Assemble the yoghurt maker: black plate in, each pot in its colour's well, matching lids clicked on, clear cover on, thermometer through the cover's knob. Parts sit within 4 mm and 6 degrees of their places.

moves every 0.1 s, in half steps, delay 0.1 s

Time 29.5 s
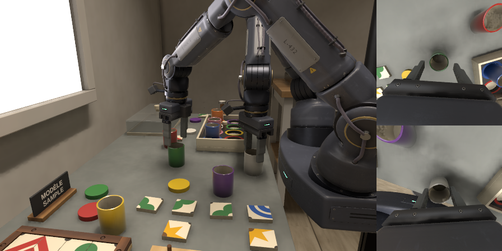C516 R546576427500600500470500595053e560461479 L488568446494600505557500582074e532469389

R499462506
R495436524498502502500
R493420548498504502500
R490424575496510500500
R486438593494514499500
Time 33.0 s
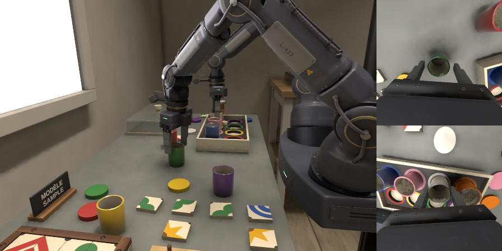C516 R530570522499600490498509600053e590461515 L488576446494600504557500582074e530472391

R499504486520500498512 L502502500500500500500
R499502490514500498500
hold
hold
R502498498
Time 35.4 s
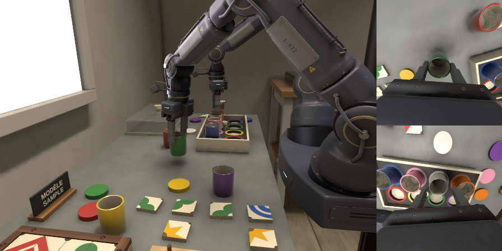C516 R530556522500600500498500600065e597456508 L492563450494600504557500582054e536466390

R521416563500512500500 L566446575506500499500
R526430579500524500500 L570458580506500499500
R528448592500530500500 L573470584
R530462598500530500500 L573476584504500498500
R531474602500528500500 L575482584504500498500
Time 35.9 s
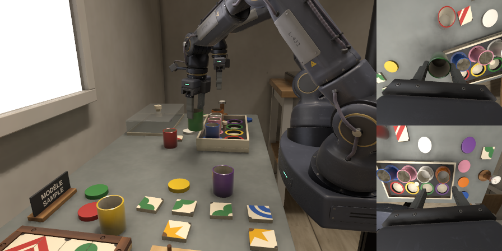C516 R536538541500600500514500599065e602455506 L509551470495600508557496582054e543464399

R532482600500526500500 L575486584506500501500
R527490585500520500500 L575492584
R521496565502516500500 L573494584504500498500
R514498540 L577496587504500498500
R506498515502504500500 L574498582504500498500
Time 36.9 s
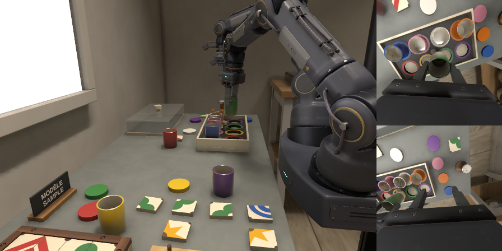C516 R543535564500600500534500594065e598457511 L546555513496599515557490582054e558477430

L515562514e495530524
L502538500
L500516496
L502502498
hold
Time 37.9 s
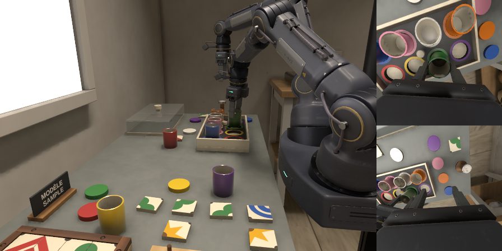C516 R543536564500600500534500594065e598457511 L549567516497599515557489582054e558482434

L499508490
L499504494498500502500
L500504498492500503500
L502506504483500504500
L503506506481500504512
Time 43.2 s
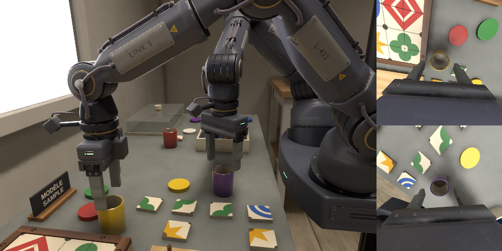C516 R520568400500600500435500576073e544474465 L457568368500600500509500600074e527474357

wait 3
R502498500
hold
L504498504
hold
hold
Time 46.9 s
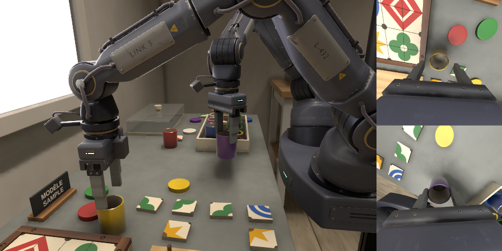C516 R526557425500600496458504591053e560462487 L457568368500600500509500600074e527474357

R530476612496524500500
R529480610498522500500
R528482614498522498500
R526484611498520498500
R526486611498518500500
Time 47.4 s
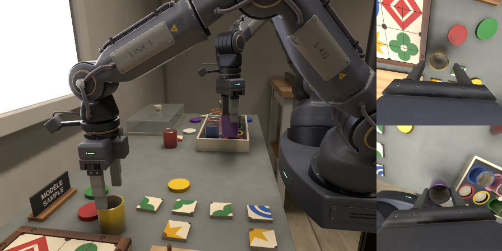C516 R533552454500600493477507597053e585455502 L457568368500600500509500600074e527474357

R528488612498518500500
R528490614498518500500
R528492612498516500500
R528492614500516500500
R528494612500514498500
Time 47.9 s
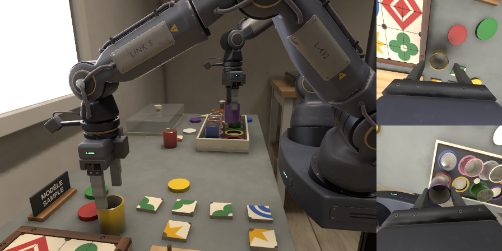C516 R540550482499600491492509599053e607452501 L457568368500600500509500600074e527474357

R526494611500514498500
R526494613498514500500
R528494616500514500500
R530496614500514500500
R529498610500514498500
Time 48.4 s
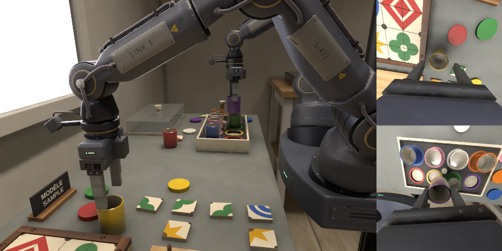C516 R547549511498599490505510599053e613451498 L457568368500600500509500600074e527474357

R528498614498514498500
R527504609498512500500
R522534591500512500500
R516566560500510500500
R507578531
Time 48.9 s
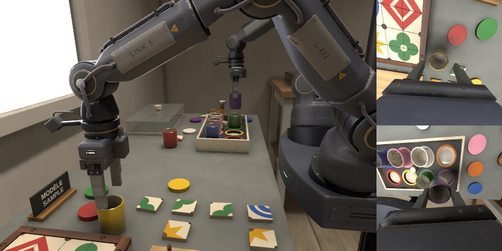C516 R553556536498599488516512598053e606453504 L457568368500600500509500600074e527474357

R503570510
R502542498
R502518498
hold
hold
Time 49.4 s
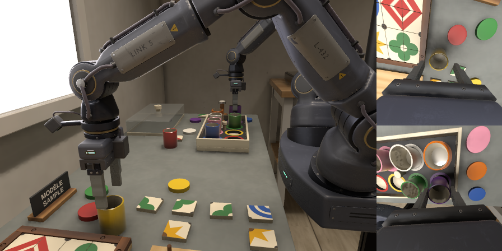C516 R553566537498599488516512598053e602456509 L457568368500600500509500600074e527474357

R500498498
hold
R500500498
R502508500 L500508500
R502518500 L500518500
R504516504e496510516 L502530498
R503510508502500500500 L502534498
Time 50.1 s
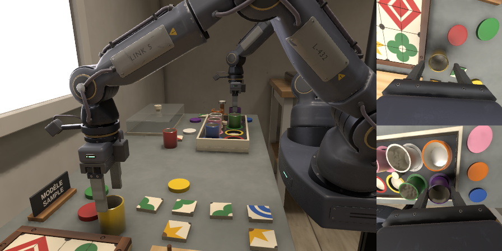C516 R553569537498599488516512598053e601457511 L457571368500600500509500600074e525475357

R503504506504500498500 L502530498500498500500
R500504496508500499500 L500520500500498500476
R499504490516500498500 L502510500
R499504488518500498513
R499502492514500498500
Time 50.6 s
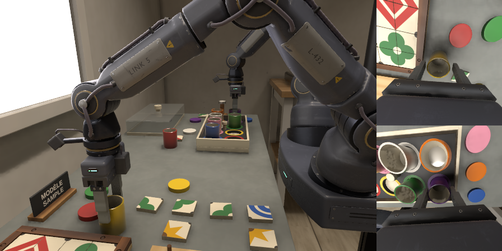C516 R553571537499600498516502599053e601456510 L457576368500600500508500600054e524477357

R500500496 L500498500
hold
hold
hold
hold
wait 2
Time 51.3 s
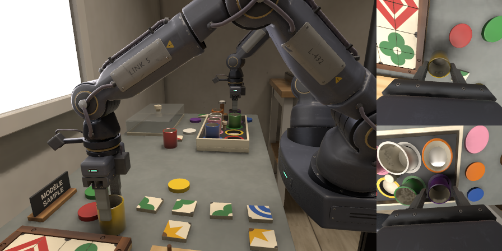C516 R553571536500600501517499599066e601456509 L457576368500600500508500600054e523477357

hold
R504500500 L500498498
L500498496
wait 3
R500486500 L502482500
R500470500 L506464505
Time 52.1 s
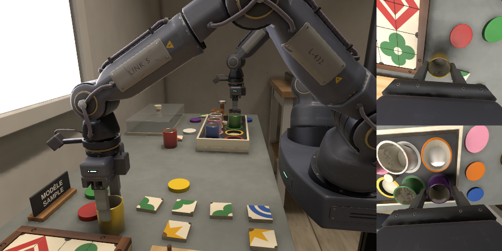C516 R553570537500600500517500599066e601456509 L457576368500600500508500600054e524477357

R496442504 L516438522502502500500
R487426509500502500500 L530426541502504500500
R466428518500512500500 L544426561502508500500
R449446529498520500500 L554442576502510498500
R442468532498524500500 L561456587504510498500
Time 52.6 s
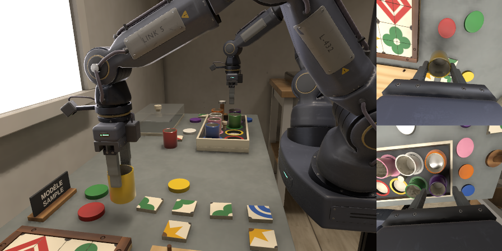C516 R546555540500600500524500597066e603454506 L465559380500600501513499599054e533467359

R451486527500520500500 L563466589504508500500
R470496517500512502500 L565472589504508500500
R487498509500506502500 L564474593504508498500
L565480591504506498500
L566482594504506500500
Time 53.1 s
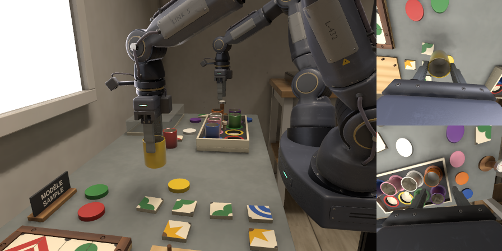C516 R539553545500600499534501594066e598457510 L481553403500600505519495598054e542460364

L566486594502506500500
L565488591502506498500
R500498498 L565490591502504498500
L566490594504504500500
L566492594502506500500
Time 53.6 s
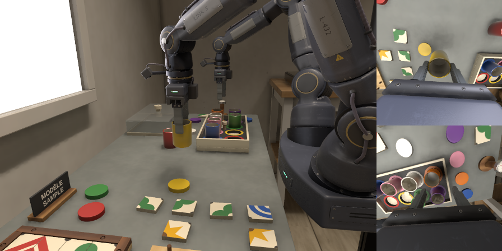C516 R539553545500600500534500594066e598457510 L498550428501600506524494597054e546457372

L565494591502506500500
L564496593502504500500
L566496594504504500500
R502498498 L565496591
L565496591502504500500
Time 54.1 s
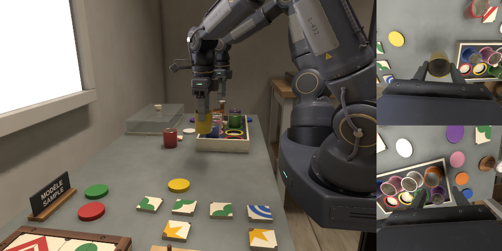C516 R539553545500600500534500594066e598457510 L514549452501600508527492596054e548457385

L564498593502506498500
L565498591504506498500
L567500592504506500500
L567504592504506500500
L565512591502506500500
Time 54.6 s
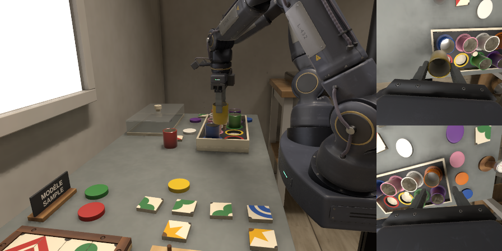C516 R539553545500600500534500594066e598457510 L530549474502600509532491594054e550459398

L563520589504506500500e509530569
L561536585504506500500
L553550572504506500500
L533560546
L516562520
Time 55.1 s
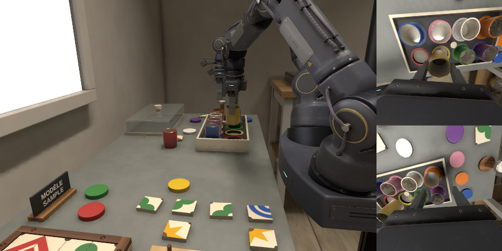C516 R539553545500600500534500594066e598457510 L545560496502599511537489592054e554469419

L502540502502500500500
L500516496
hold
hold
hold
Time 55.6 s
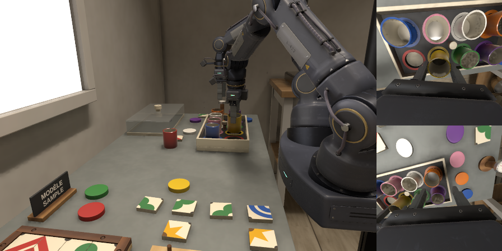C516 R539553545500600500534500594066e598457510 L545566496502599512537488592054e553471421

hold
hold
R500498496
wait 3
L500508496
L500518496
L501518492
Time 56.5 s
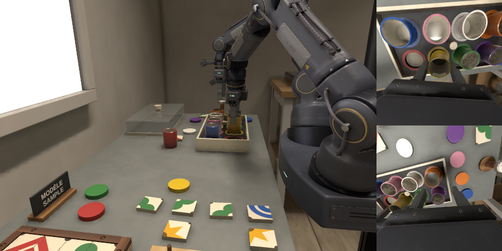C516 R539553544500600500534500594066e598457510 L545568496502599512537488592054e553472421

L501510490
L501504492496500500500
L500504498492500501500
L502506502483500504500
L503506506479500506512
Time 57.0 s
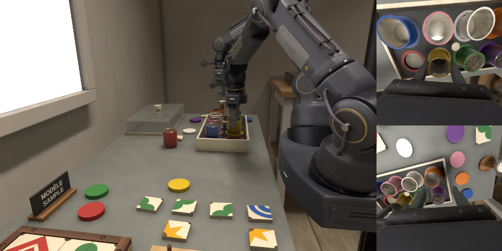C516 R539553544500600500534500594066e598457510 L545570496501600507537493593054e554474424

hold
hold
L502498498500500500500
hold
hold
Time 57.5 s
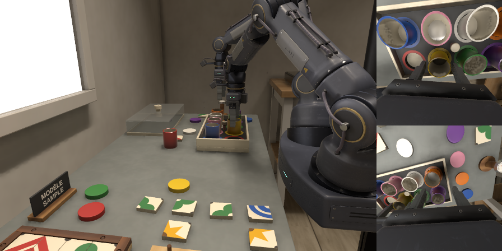C516 R539553544500600500534500594066e598457510 L545571497500600500537500593066e555476428

hold
hold
R493496505500506500511 L500484498
R482498516500514500500 L496468498500502500508
R467500531500524500500 L478448496502504502500
R453502543502534500500 L457440491502508502500
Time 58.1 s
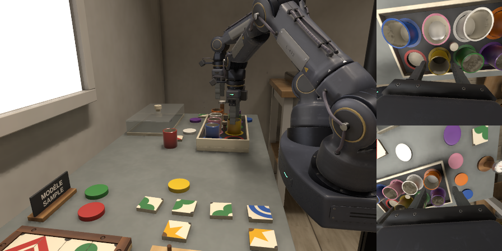C516 R536553547500600500540501592067e597457511 L545567497500600500538500593066e556475427

R447504547502538500500 L427454484504512504500
R447508547500540500500 L408474480504514504500
R451512545500542500500 L394490479504514504500
R455514541500540500500 L395498481502512504500
R462518538502540500500 L398502479501512506500
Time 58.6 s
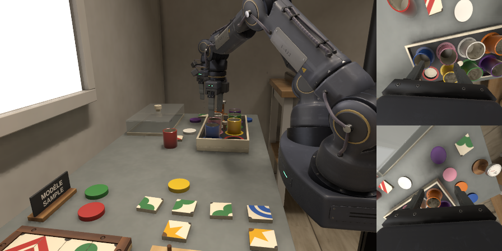C516 R522556560500600500571500570077e581466519 L521559493496600503548499588074e546475420

R464522536502542500500 L394502479503512506500
R467526529500542502500 L396504479503514506500
R469532529500538502500 L394508479503514506500
R467556531502524500500 L399514481505518507500
R466580533502510500500 L401520481505520507500
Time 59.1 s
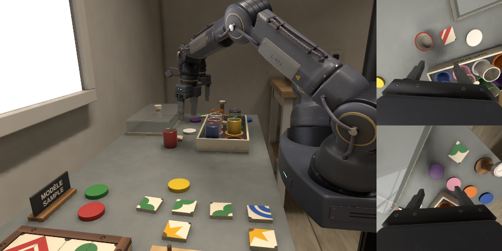C516 R513565569500600500590500544077e570477524 L493561488492599507560499580074e535483417

R475586524 L423528486503518506500
R489572513 L449532489503512506500
R496544502 L477524493
R500516498 L492510495502502502500
hold
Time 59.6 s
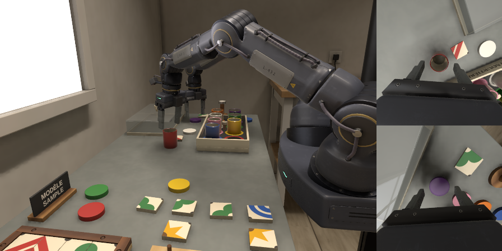C516 R509581573500600500590500543077e564486528 L481567486489599510567500574074e529489417

R502498498
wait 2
L502508498
L502518498
L502530496
L502534496
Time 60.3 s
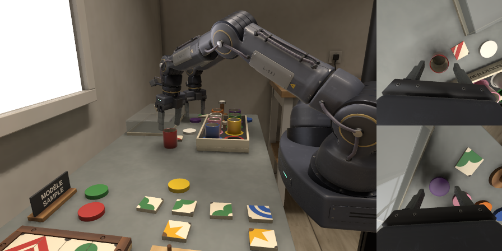C516 R509581573500600500590500543077e564486528 L481570486489599510567500574074e529490417

L502530498
L502520498
L500510498
hold
hold
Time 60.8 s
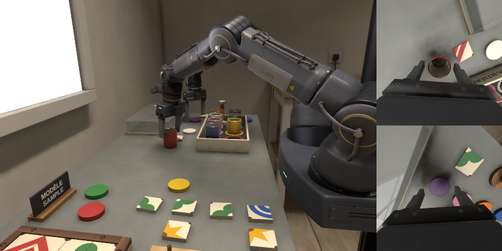C516 R509581573500600500590500543077e564486528 L481576486489599510567500574074e528492418

L502496498500500500476
hold
hold
hold
hold
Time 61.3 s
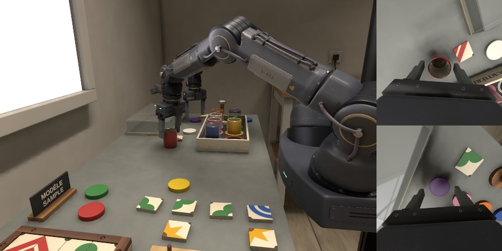C516 R509581573500600500590500543077e564486528 L481576486489599510567500574066e528492418

hold
hold
hold
L502484496500500500495
L504464496
L512432497
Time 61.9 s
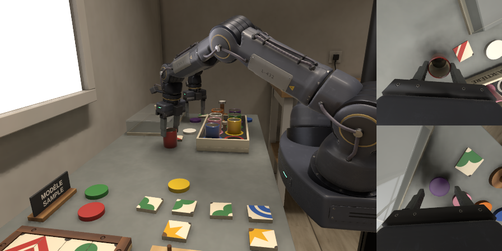C516 R509581573500600500590500543077e564486528 L481573486489599510567500574054e528491417

L525410495
L545402491502500500500
L566412489504500500500e530436463
L584428485506500499500e535432457
L598442484506502499500e541432454
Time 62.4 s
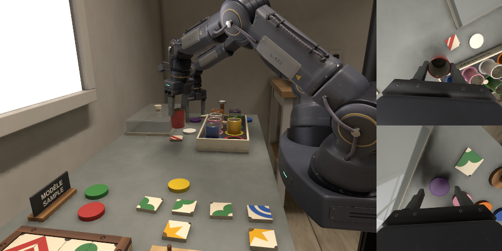C516 R509581573500600500590500543077e564487528 L494552484489599513567498574054e536475409

L604462483506500499500
L613474482506500499500
L615484480506500497500
L613492482506500497500
L611504482506500499500
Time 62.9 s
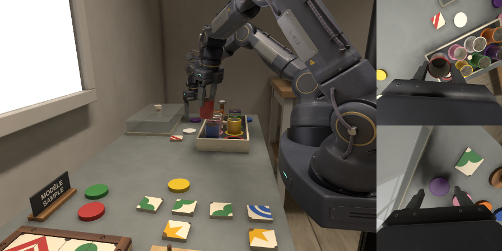C516 R509581573500600500590500543077e564486528 L521546480491598518567493574054e548461399

L608520483506500499500
L588550485504500498500
L560576488502500498500
L533584491
L513568495
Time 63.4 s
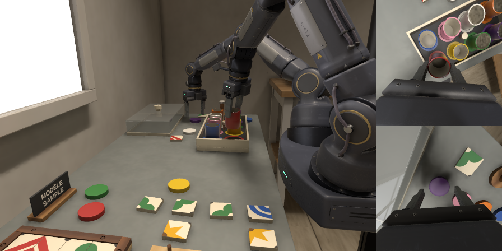C516 R509581573500600500590500543077e564487528 L540560477491597521567490574054e554459400

L502540498
L500518498
hold
hold
hold
R502514498 L502508498
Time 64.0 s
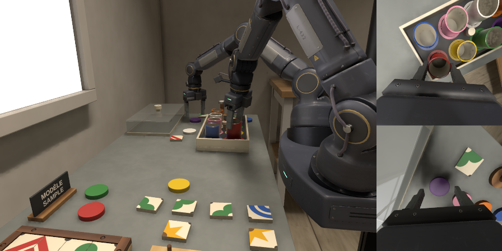C516 R509581573500600500590500543077e564486528 L540566477491597521567490574054e553460403

R502528496 L502518496
R502534496 L501518492
R502526498500502500478 L499508490
R502516498 L501504492498500500500
L502504498492500501500
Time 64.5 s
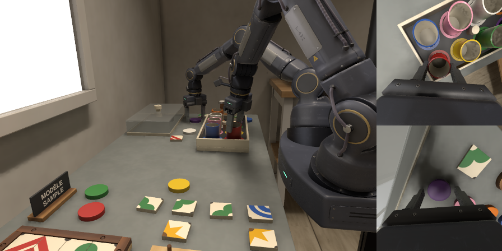C516 R509588573500600500591500542077e562489529 L540569476491597522567490574054e553461404

L504506504483500504500
L503508508479500504512
L503504506488500503500
R500496498500500500495 L502500502496500502500
hold
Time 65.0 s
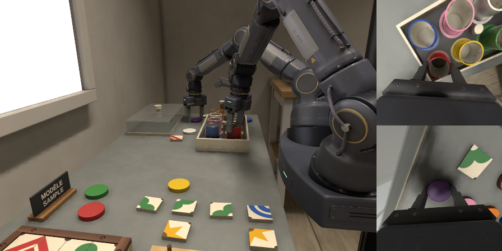C516 R509588573500600500591500542059e562490530 L541570478489599510567500574054e555463411

hold
R502498496
hold
R502498498
hold
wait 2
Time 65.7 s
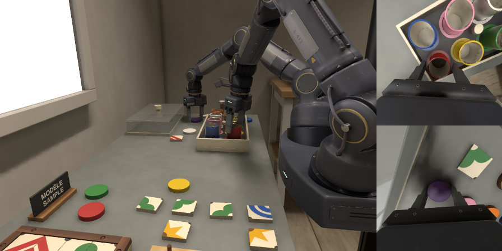C516 R509588573500600500591500542059e562490530 L541570478489599510567500574066e555463411

R500484498 L502480496
R502466496 L500460500500502500511
R511438489 L486436517502506502500
R522420480 L470426535504510502500
R540416468504498502500e553428473 L449442559508518505500
R555422456508496503500e568418465 L431466581509526507500
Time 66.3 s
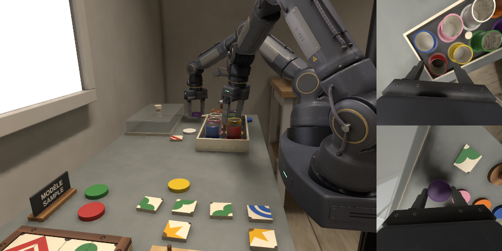C516 R512575570500600500591500542059e569479525 L537558483489599513571499571077e553463408

R568438445510496505500 L422490590509528507500
R573452437510496505500 L420500594511526507500
R577466436510496505500 L422510592511526507500
R579474434510496503500 L424518590511530507500
R584480432510498503500 L426530589513534509500
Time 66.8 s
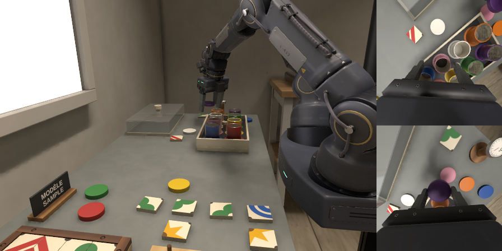C516 R529562556495599509589500546059e589460513 L517556506488596523585498552077e542479421

R584484431508498503500 L431544585515534510500
R582490430506498503500 L442564572513526507500
R579496434506498503500 L452578557510518505500
R564510446506498503500 L468582537
R542522462 L484572520
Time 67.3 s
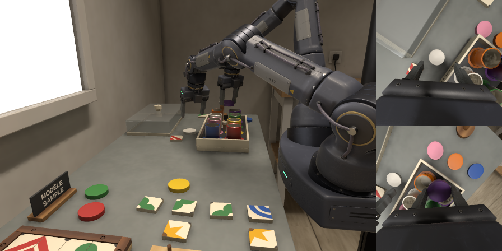C516 R549560539491598516588500548059e609452500 L502571525489593534595499531077e536504433

R520520480 L497548508
R509510493 L500522502
hold
hold
hold
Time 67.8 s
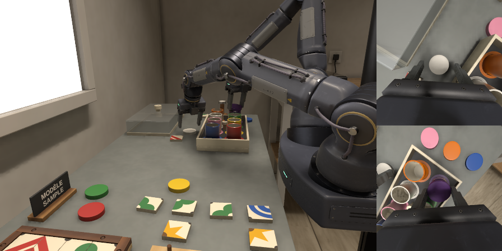C516 R553564536491598517588500548059e609452500 L500580527489593535595500531077e536508435

R500504500 L503514494
R500510500 L503528490
R500510502502500500500 L501534492
R500506504500500500500 L500528496500500500478
R498506502492500497500 L502516496
R500506500485500492500
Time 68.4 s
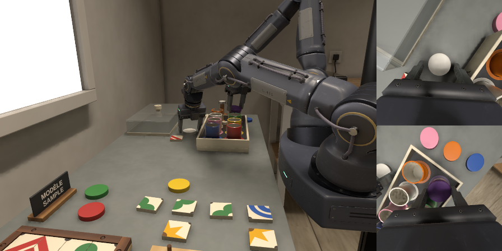C516 R553566537491598516588500548059e607453502 L500586526489593535595500531076e535511435

R502508498483500490500 L500498498
R502508496483498490510
R500506496488500495508
L502498498500500500495
R502502496500500500500
